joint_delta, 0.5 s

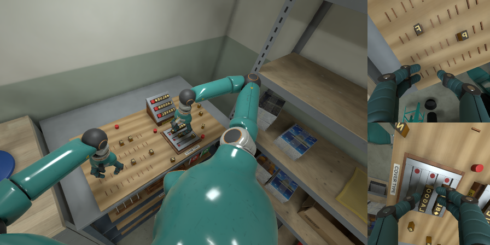R joints 65 97 -53 136 -86 80 -127, 323 -316 939, 1 -1 -100, 100 7 1, 30, tips 0 -24 145, 12 22 146, -12 24 147. L joints 107 51 -85 112 -82 78 -53, 408 69 952, 0 0 -100, -71 -71 0, 32, tips 0 25 146, 12 -24 146, -12 -24 147. Torso joints 464. Base. Camera 53 199 1657, 30 -59 -75, -81 -58 14

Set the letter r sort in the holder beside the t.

R535517533494561538489501t500500500i500502500m500501500 L500500500500500500500499t500500500i500500500m500501499
